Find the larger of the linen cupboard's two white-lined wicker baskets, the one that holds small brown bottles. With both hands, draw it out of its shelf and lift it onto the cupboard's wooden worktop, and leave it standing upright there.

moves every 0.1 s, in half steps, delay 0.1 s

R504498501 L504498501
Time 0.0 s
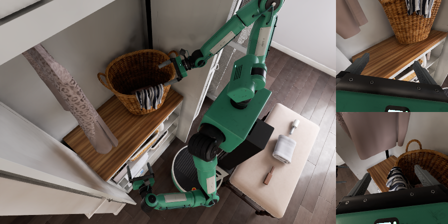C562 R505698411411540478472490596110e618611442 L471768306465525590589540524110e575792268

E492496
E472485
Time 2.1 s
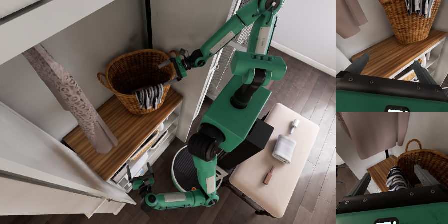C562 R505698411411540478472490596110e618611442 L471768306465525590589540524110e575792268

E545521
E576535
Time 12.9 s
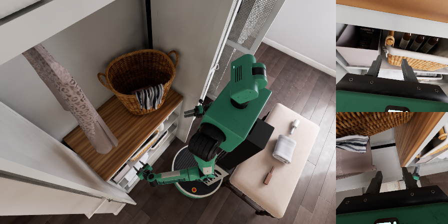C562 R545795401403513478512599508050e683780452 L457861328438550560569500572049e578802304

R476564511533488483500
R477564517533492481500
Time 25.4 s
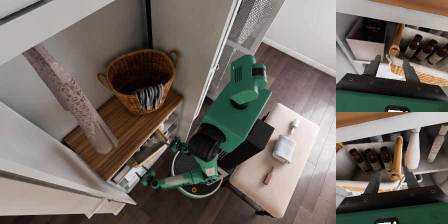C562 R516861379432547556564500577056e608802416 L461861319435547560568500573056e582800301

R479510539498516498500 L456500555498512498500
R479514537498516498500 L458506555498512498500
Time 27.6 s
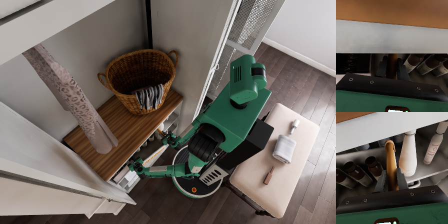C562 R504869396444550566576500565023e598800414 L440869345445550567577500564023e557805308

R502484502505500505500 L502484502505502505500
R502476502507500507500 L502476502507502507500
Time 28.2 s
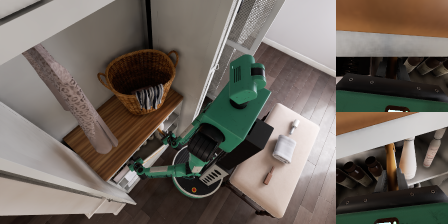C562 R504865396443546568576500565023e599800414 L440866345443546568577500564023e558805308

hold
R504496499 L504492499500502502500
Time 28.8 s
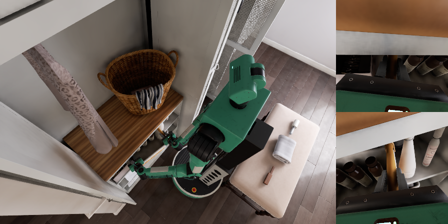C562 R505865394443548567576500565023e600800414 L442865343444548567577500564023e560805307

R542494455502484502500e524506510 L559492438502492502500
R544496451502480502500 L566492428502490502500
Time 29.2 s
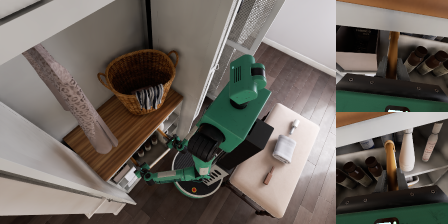C562 R513864385439549562571500570023e606802415 L454864330439549562572500570023e574803303

R529500452502474502500 L561498425502486502500
R522498455502474502500 L552496431502486502500
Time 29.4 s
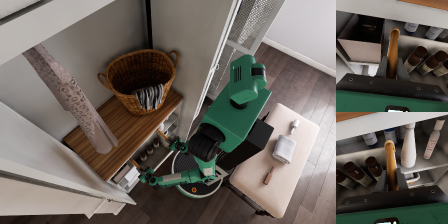C562 R517865380435549558567500574023e608803415 L461865321436549559567500574023e582801302

R514486457502474500500 L544484434500488502500
R508470456500474502500 L537466436500488502500
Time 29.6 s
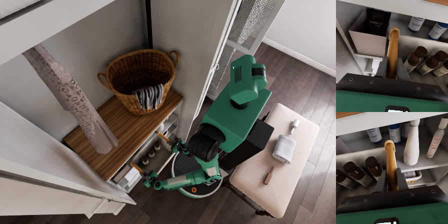C562 R519865375431549554562500579023e610803414 L468865313432549555563500578023e587799301

R497448452502474502500 L530446431500488502500e544478473
R488430449502472502500 L521428429502488502500e544472453
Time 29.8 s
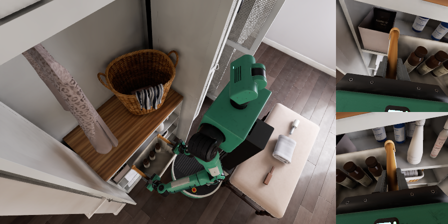C562 R520862371429549550557500582023e610803415 L472862305429549550558500581023e593796300

R482418450502474502500 L512418435502488502500e538472454
R478412451501474504500 L505410440501490504500e530476464
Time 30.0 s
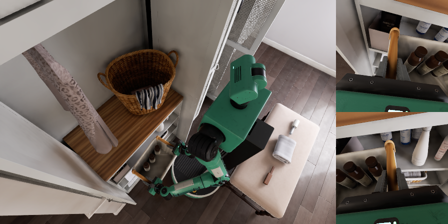C562 R518855366426550545552500586023e610803415 L474855297426550546553500585023e598793296

R473408456501476504500 L500406445501490504500
R472404459501474504500e467490519 L498404447501490504500
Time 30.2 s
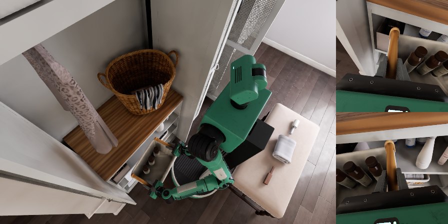C562 R516846361424550541547500588023e608802415 L475846290424550542549500587023e602790292

R471402463501474504500e461488522 L497402452501490504500
R467398466501474504500 L498398456501490504500
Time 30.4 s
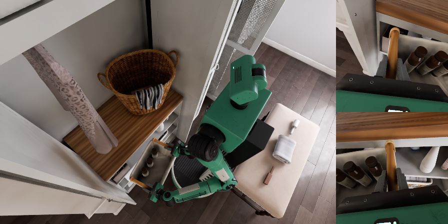C562 R512836356422550537543500590023e604801415 L475836284422550538544500590023e605788289

R466400474501472504500 L499398464501488504500
R464398480501470504500 L500398469501488504500
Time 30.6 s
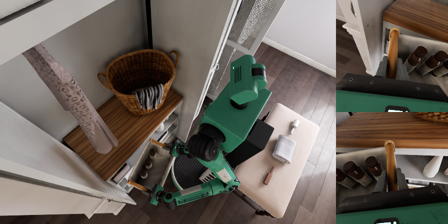C562 R509825353420550533538499593023e600800415 L475825279421550534540500592023e608785287

R464396484501470504500 L499396476501486506500
R463396489501470504500 L500396480501486506500
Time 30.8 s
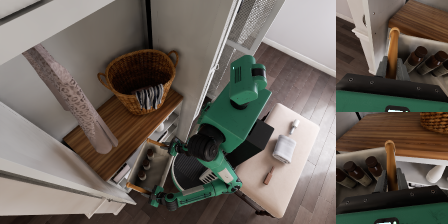C562 R504815351418550528532500595023e596799416 L476815275419550530534500594023e610784286

R462396493499468504500 L501396485499486504500
R461400499499468504500 L502400489499486504500
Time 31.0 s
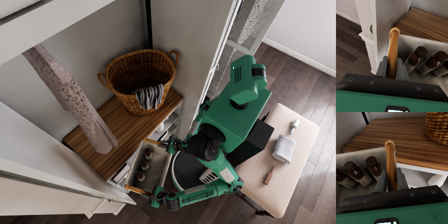C562 R500804350416550523526499597023e591797417 L476804273417550525528499596023e611783286

R465408500501470504500 L503412495499486506500
R474426503501474504500 L502430498499490506500
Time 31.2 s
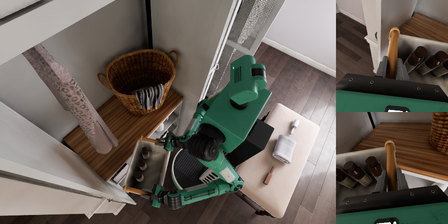C562 R495794350415550516519500598023e585794419 L477793272416550519522500598023e611783286

R484446501501478504500 L502448500499494504500
R494464499501480504500 L502464498499496504500
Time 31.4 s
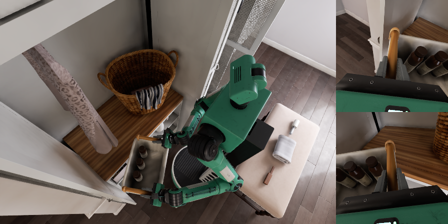C562 R491786351414550512514500599023e581791421 L477786272415550515517499599023e611783287

R500480498 L500482498
R504488497
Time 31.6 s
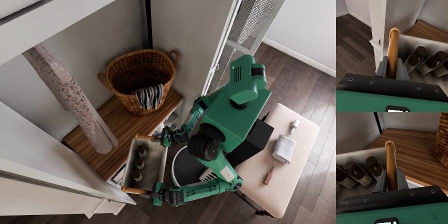C562 R490783351414550510511500599023e579790422 L477783272414550513515500599023e610784287

hold
L500494500
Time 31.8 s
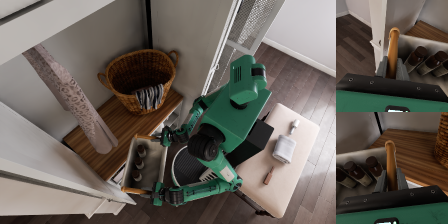C562 R490782351414549510511500599023e579790422 L477782272414550513514499599023e610784287

L498494500
R505490503500488502500 L493492505499504504500
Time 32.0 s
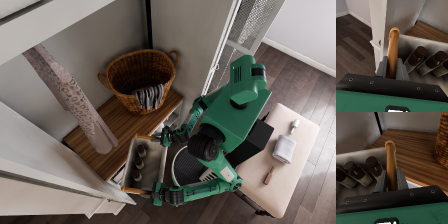C562 R489782351414549510511500599023e579790422 L477782272414550513514499599023e610784287

R500488510500490502500 L484488513
R494482522500492502500 L468484526499508504500
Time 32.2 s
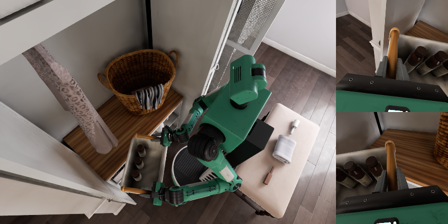C562 R489782352414549510512500599023e579790422 L477782272414550513515499599023e609784287

R488478533500496502500 L453480540499512504500
R480474543500500502500 L439478552499514504500
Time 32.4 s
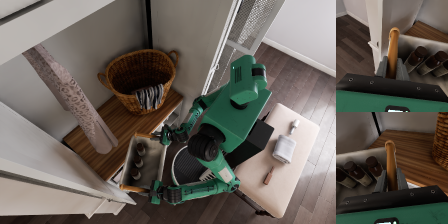C562 R488781354414549512514500599023e578789423 L474781275415550515517500598023e606786286

R477474551500504502500 L428476563499518504500e393554504
R478480553501506504500 L426482569499520504500e384554522
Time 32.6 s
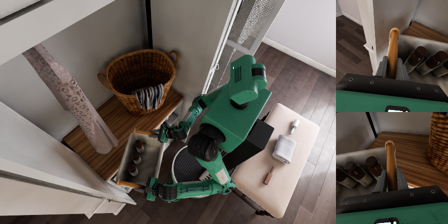C562 R486779359415550516519500598023e577789424 L467779281415550519522500598023e598790283

R478488555501506504500 L424488572501520504500e387548538
R475494552500506502500 L426496569501518504500e394536532
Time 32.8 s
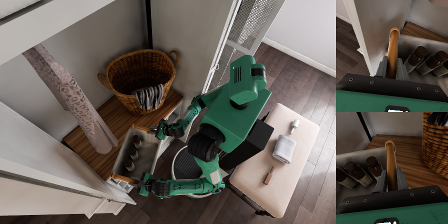C562 R483778365416549522525500597023e576788425 L459777288417550525528500596023e585796286

R468500547500506502500 L425502563501516504500
R455502543500504502500 L419504556501514504500
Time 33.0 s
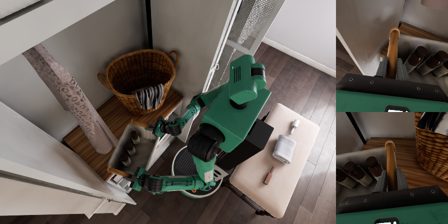C562 R479778371418549528532500595023e575787425 L450778296419550530535500594023e573801290

R442498540500502502500 L414500551501510504500
R434498539500500502500 L410500550501508504500e400510533
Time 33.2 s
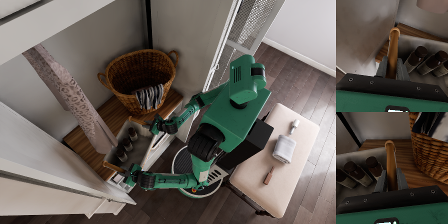C562 R474779376419549532536500593023e573786426 L442779302420550534539500592023e563802291

R429496542500500502500 L410498550501508504500e400508554
R427498546500500502500 L410498552501506504500
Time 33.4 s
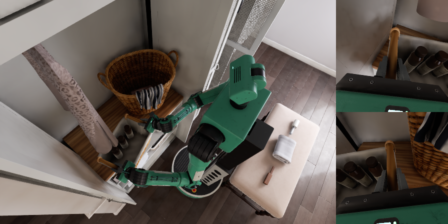C562 R466780380420549534539500592023e570784426 L432780307421550536542500591023e553803294

R430498548500498502500 L416500553501506504500
R439502544500498502500 L429504546
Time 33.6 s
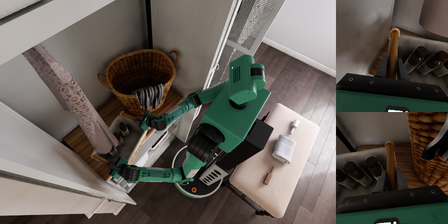C562 R457781385421549536541500591023e567781427 L421780313422550538544500590023e542804300

R448506538500498502500 L440506540
R465508529500498502500 L461512528
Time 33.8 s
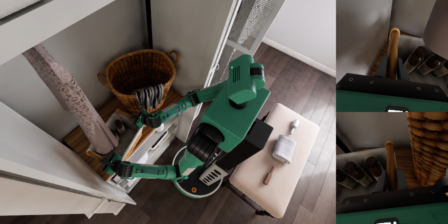C562 R450782390421549537543500590023e564778427 L412782319422550539545500589023e535803303

R483510518500498502500 L479512518
R496508509 L491510508
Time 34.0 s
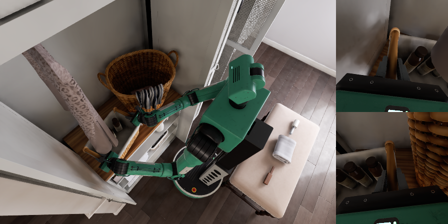C562 R445784394422549538543500590023e562776427 L407784322422550539545500589023e531802306

R501506504500498502500 L498508502
R502502502 L502502500
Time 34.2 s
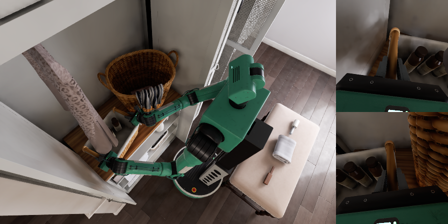C562 R443786395422549538544500590023e562776427 L406786324423549540545500589023e531802307

L502502500500500502500
hold
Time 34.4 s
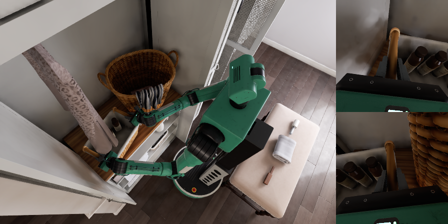C562 R443786395421549538544500590023e562776427 L406786324422549539545500589023e531802307

hold
hold
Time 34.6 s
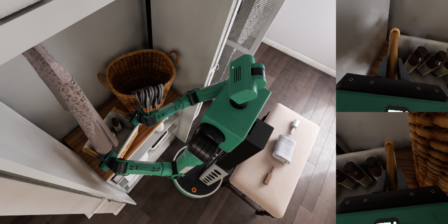C562 R443786395422549538544500590023e561776427 L406786323422549540545500589023e531802307

R502496500500500500500 L502496500500500500500
hold
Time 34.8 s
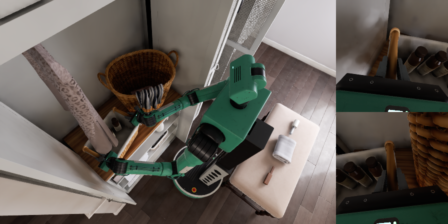C562 R443786395422549538544500590023e561776427 L406786323422549540545500589023e531802307

hold
R504496501
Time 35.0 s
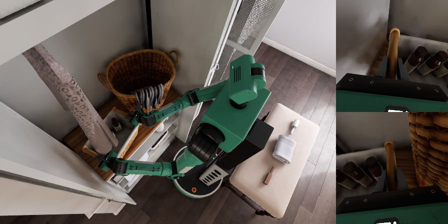C562 R443786395422549539544500590023e561776427 L406786323422549540545500589023e531802307

hold
L504494499
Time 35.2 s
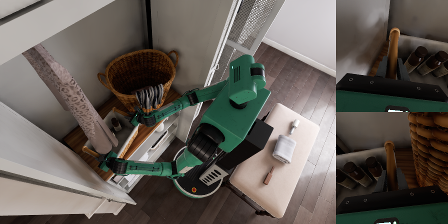C562 R443786395422549539544500590023e561776427 L405786323422549540545500589023e531802307

hold
hold
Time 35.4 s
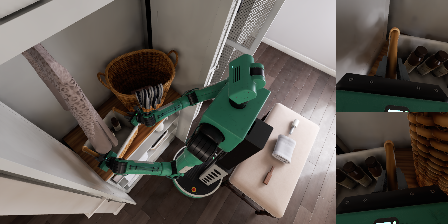C562 R443786395422549539544500590023e561776427 L405786323422549540545500589023e531802307

hold
R504498499500500500512 L504496499500500500512
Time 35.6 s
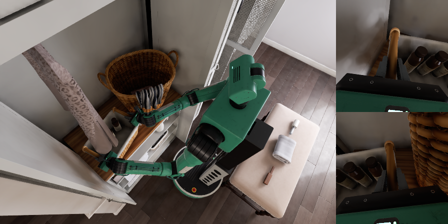C562 R443786395422549539544500590023e561776427 L405786323422549540545500589023e531802307

hold
R504498501 L504498501
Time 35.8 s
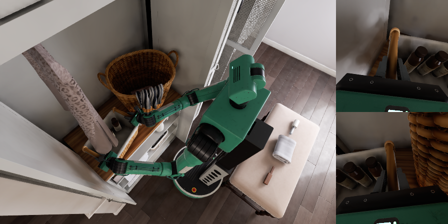C562 R443786394422549539545500590035e561776427 L405786323422549540545500589033e531802307

hold
R506496499500498500513 L506498501500500500513
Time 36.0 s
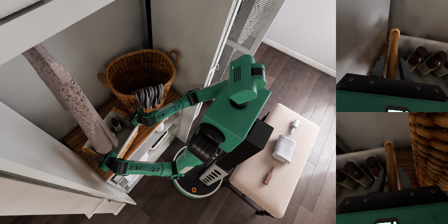C562 R443786394422549539544500590035e561776427 L406785323422549540545500589035e531802307

R515494495 L515496495
R533490490500498500508 L530492486500500500508
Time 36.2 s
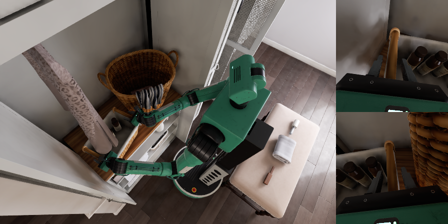C562 R444786394422549538544500590048e561776427 L406786323422549540545500589048e531802307

R553478478 L552482474
R571472468500498500508 L571472464500500500508
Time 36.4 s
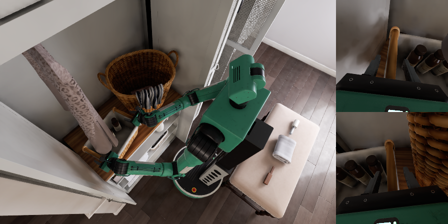C562 R446785393421549538543500590056e563777428 L408785322422549540545500589056e533803306

R584472461 L584470460e551506468
R588472461500500500508 L588472459500500500508e556504465
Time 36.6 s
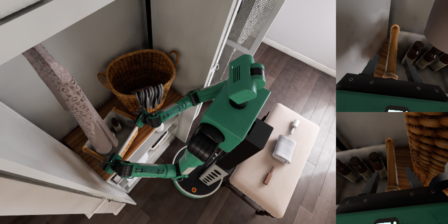C562 R454782390421549537542500591064e566780429 L416782318422549539545500589064e538804304

R590476458498502498500 L587474457500500498500e559500468
R586478459498502498508 L585476457500500498508e559496470
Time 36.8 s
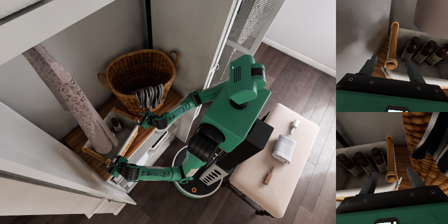C562 R464779385421549537542500591072e569782428 L425779313422549539545500589072e545804300

R580480462 L578478461
R568482471 L565482467
